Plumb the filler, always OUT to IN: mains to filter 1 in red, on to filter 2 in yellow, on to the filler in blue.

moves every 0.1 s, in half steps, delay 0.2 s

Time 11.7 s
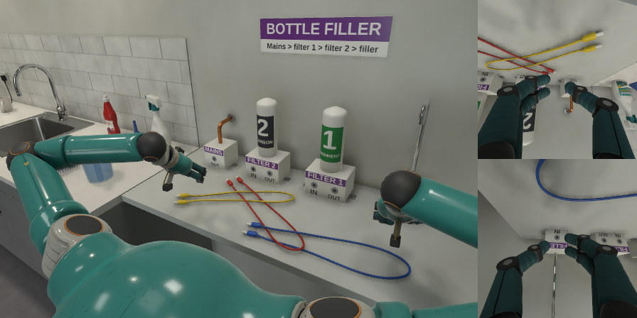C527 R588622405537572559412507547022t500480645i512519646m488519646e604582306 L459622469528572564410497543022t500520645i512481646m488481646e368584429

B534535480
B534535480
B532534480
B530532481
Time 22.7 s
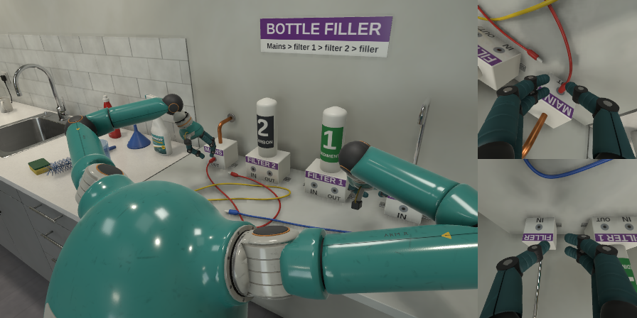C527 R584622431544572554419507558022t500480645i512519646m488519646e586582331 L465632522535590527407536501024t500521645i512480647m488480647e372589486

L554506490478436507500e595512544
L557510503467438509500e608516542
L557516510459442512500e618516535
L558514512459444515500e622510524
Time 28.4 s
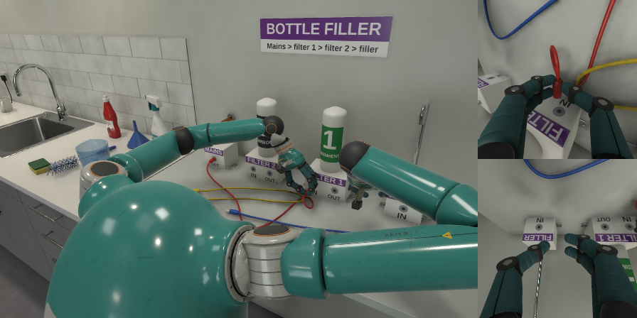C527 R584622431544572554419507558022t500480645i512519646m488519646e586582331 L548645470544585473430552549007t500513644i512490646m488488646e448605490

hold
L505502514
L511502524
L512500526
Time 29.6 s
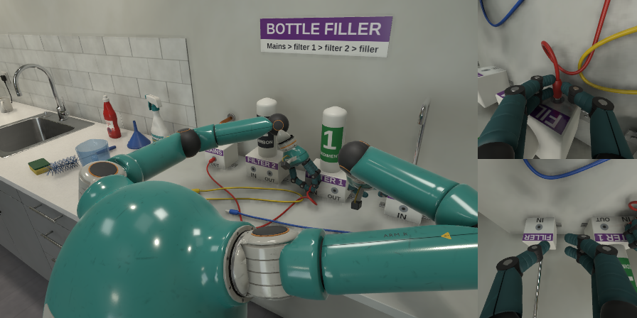C527 R584621431544572554419507558022t500480645i512519646m488519646e586582331 L552645477543586472430552550007t500513644i512489646m488488646e454605486

L515502527
L509502518e495490504
L503502508
L500502503
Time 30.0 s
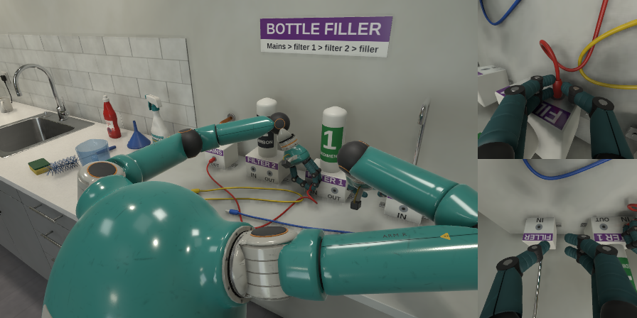C527 R583621431544572554419507558022t500480645i512519646m488519646e586582331 L553645478543586472431552550007t500513644i512489646m488488646e454604486

L497502500
L499500498
L499500498
hold
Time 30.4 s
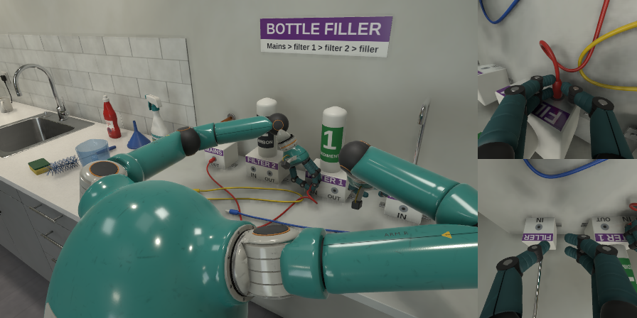C527 R584622431544572554419507558022t500480645i512519646m488519646e587582331 L553645478545585473430552550007t500513644i512490646m488488646e452604488

hold
L500500500t500470482i500523487m500525487
Lt500484492i500511494m500513494
Lt500501499i500497499m500498499
Lt500507501i500491500m500493500
L500500500t500508501i500491501m500493500
L498498501t500507502m500494501
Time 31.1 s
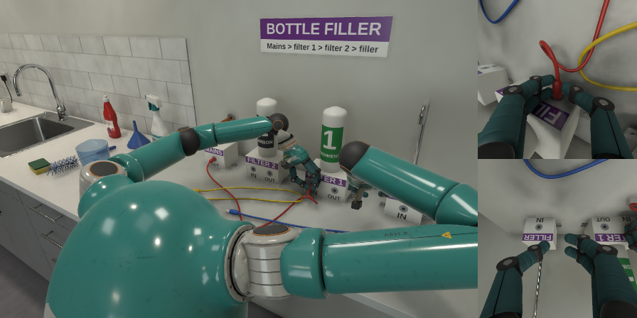C527 R584622431544572554419507558022t500480645i512519646m488519646e586582331 L553645478545585473430552550013t500516644i512486645m488485646e452604487

L486480498t500503501i500497501m500498501
L470460497503500500500t500500501i500500501
L442444506507498502500t500499500i500501500
L417440516514496505500i500501500
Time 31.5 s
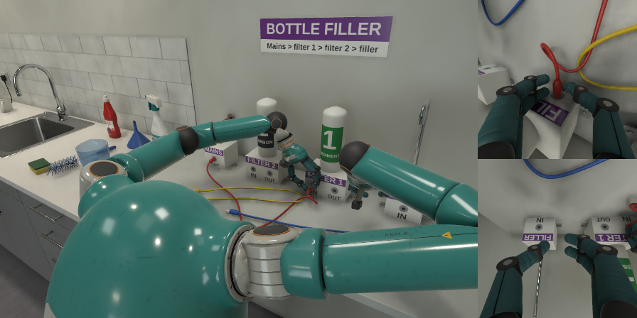C527 R584622431544572554419507558022t500480645i512519646m488519646e586582331 L548639478544586475430551550024t500521646i512480647m488480647e449602489

L400442526520496507500
L392452532524496509500e411450524
L389456535524496509500e410450516
L390458536524496509500e410456509
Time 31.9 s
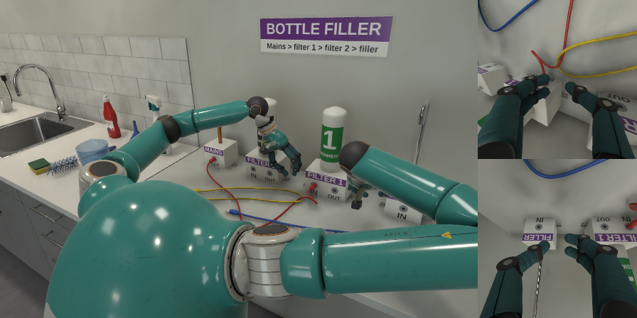C527 R584622431544572554419507558022t500480645i512519646m488519646e586582331 L529629483542590488427541554023t500521646i512480647m488480647e432593495

L390456536526494508500e410458502
L390458536526494508500e410462496
L392456535526496508500e413462490
L391458534526496511500
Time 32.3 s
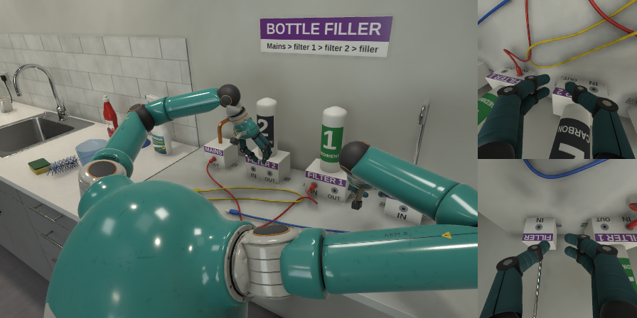C527 R584622431544572554419507558022t500480645i512519646m488519646e586582331 L505620491537593508422526557023t500521646i512480647m488480647e412584496

L391456534526494511500
L390458536526494508500
L390458536526494508500
L392458535526494508500
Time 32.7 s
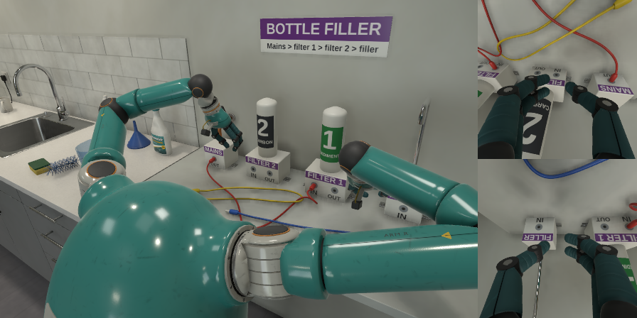C527 R584622431544572554419507558022t500480645i512519646m488519646e586582331 L482611500531591527419510558023t500521646i512481647m488480647e392577492

L392458535526494508500
L392460535526494508500
L390458536526494508500
L392458535526496508500
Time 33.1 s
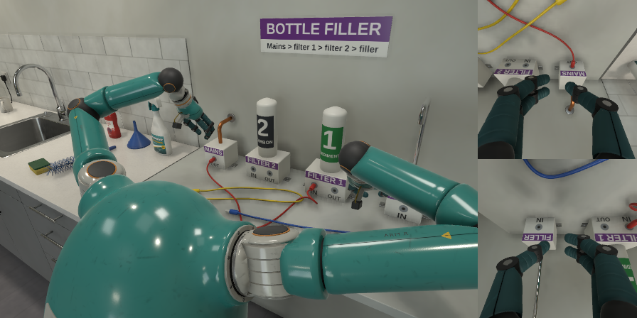C527 R584622431544572554419507558022t500480645i512519646m488519646e586582331 L458601508524585546416494555023t500521646i512481647m488480647e372574483

L392460535526496508500
L398462533525494507500
L419470525519494506500
R497500502 L443478520515496504500
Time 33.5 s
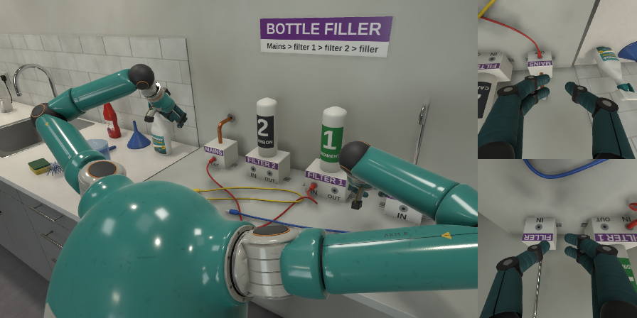C527 R584622431544572554419507558022t500480645i512519646m488519646e586582331 L435593516518576562415480549023t500521646i512481647m488480647e355573467

R477502509494492499500 L471488511
R450504517486480498500
R420508527479468498500 L498500501501500502500
R397510536475458496500
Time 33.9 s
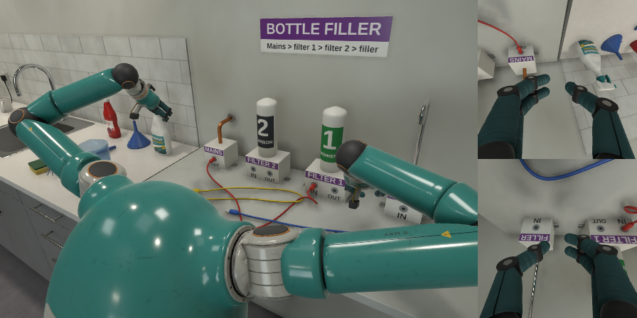C527 R579622433541574553415510552022t500480645i512519646m488519646e588583335 L427589519516572567415476546023t500521646i512481647m488480647e350573460

R384512541476452495500
R379512542478450497500e499506613
R380512539479450495500e490506614
R380510539484450495500e480506614
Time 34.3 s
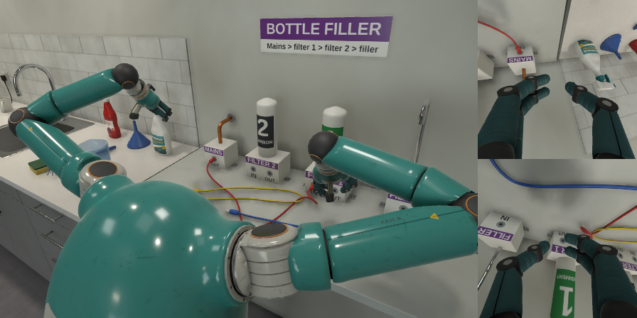C527 R551625443524583550403520513022t500480645i512519646m488519646e590586358 L427589519516572568415475546023t500521646i512481647m488480647e350573460

R381512541486448495500
R381510541490448493500
R378510540494448492500
R378510540497448492500
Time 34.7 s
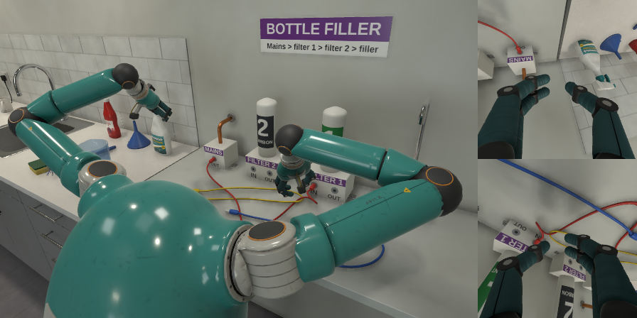C527 R529627450511587548405524479022t500480645i512519646m488519646e584588382 L427589519516572568415475546023t500521646i512481647m488480647e350572460

R381510541496448491500 L500500500
R381512541496448488500
R380512539493448488500
R380512539489450486500
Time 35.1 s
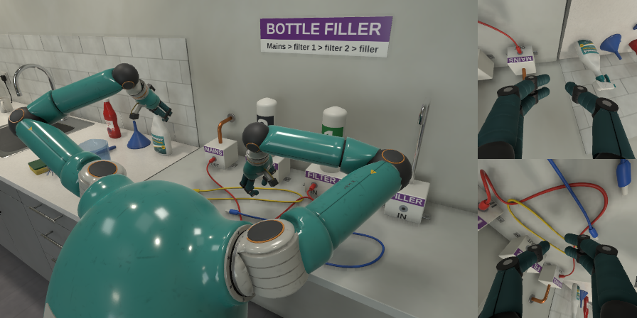C527 R503630460500588547423529444022t500480645i512519646m488519646e571588404 L427589519516572568415475546023t500521646i512481647m488480647e350572460

R379512542485448483500
R379512542480448483500
R381514541473450483500
R388514540470452483500
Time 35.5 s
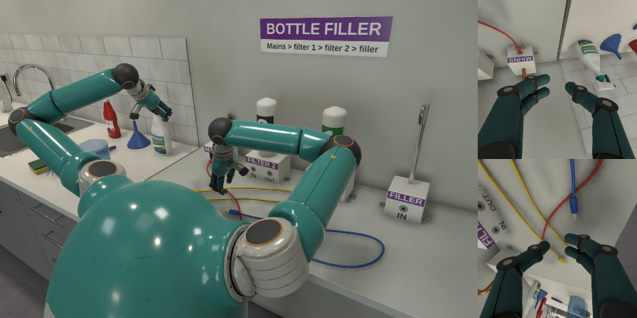C527 R476632468495594534453528416022t500480645i512519646m488519646e548587422 L427589519516572568415475546023t500521646i512481647m488480647e350572460

R402514535471456484500
R414512531472462489500
R423512530474466492500
R441524521481472494500
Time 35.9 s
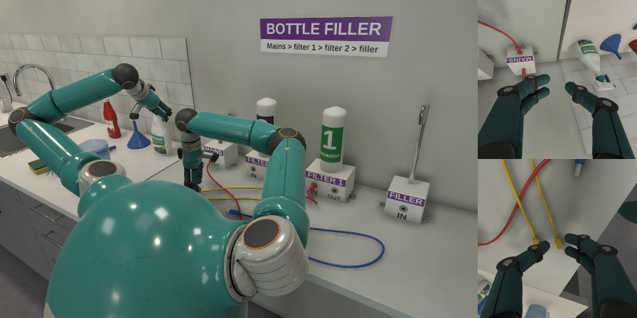C527 R453636476498600508489508401022t500480645i512519646m488519646e519587431 L427590519516572568415475546023t500521646i512481647m488480647e350572460

R462536513489482498500
R484528509494492499500
R496512505
hold
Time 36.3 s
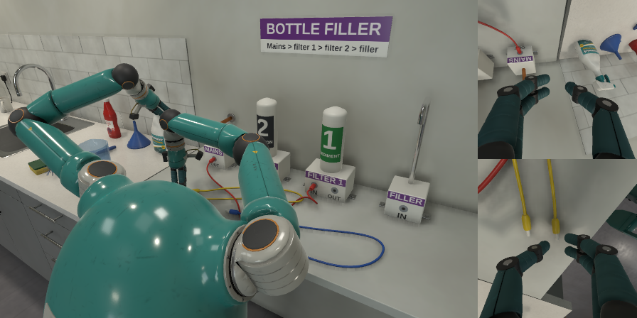C527 R446641479500600499500499400022t500480645i512519646m488519646e502590432 L427590519516572568415475546023t500521646i512481647m488480647e350572460

hold
R507506500
R516516501
R523528501500502500500
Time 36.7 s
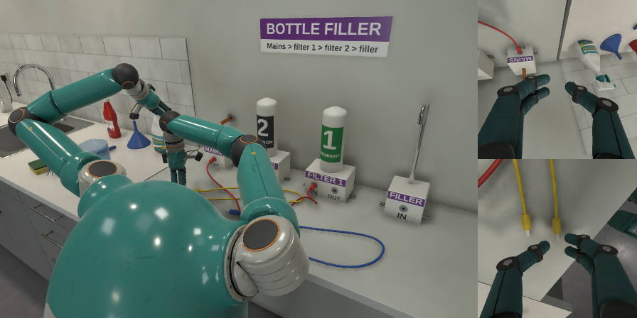C527 R446642479500600500500500400022t500480645i512519646m488519646e503591432 L427589519516572568415475546023t500521646i512481647m488480647e350572460

R524538499e531514502
R517540500
R509536498
R502524499
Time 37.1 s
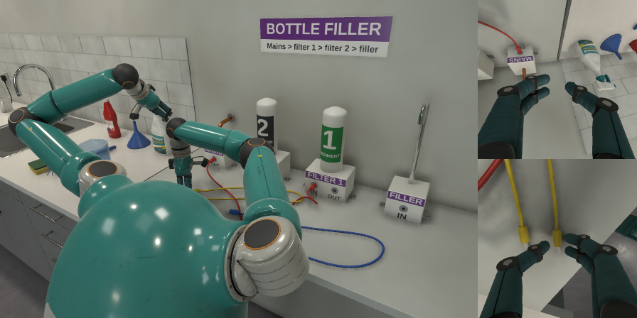C527 R451650479500600500499500400022t500480645i512519646m488519646e508594432 L427590519516572568415475546023t500521646i512481647m488480647e350573460

R500516500t500504500i500496500m500496500
R500510500t500505500
R499512498500500500500i500496500m500496500
Rt500505500i500495500m500496500
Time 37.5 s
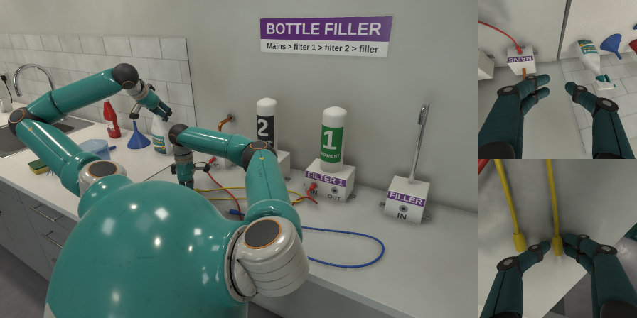C527 R451652479500600500499500400018t500481645i512517646m488517646e509596432 L427589519516572568415475546023t500521646i512481647m488480647e350572460

R499514496m500496500
Rt500505500i500496500m500496500
Rt500501500i500500501m500498500
Rt500514494i500491496m500491496
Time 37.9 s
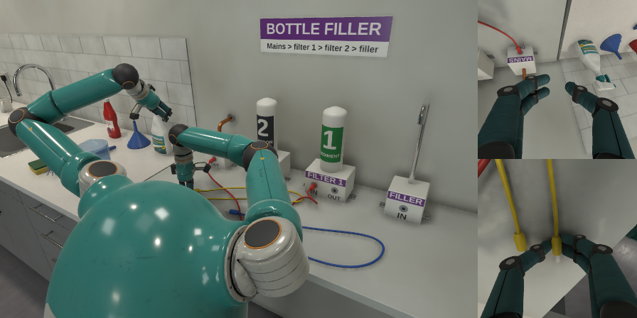C527 R451652479500600501499501400013t500483646i512513647m488514647e509596433 L427590519516572568415475546023t500521646i512481647m488480647e350573460

Rt500527486i500481491m500481491
Rt500535478i500473485m500474486
Ri500474486
Rt500532480
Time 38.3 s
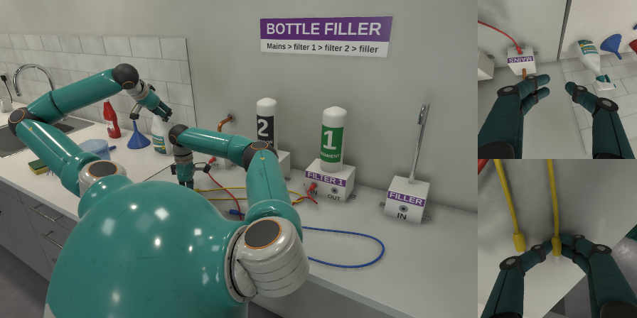C527 R451652479500600501499501400009t500486644i512511645m488512645e509596433 L427590519516572568415475546023t500521646i512481647m488480647e350573460

hold
Rt500525487i500480491m500480491
R500506500t500509497i500493498m500493498
R500504500t500499500i500501500m500501500
R500502500t500498500i500502500m500502500
Rt500497500i500503500m500503500
hold
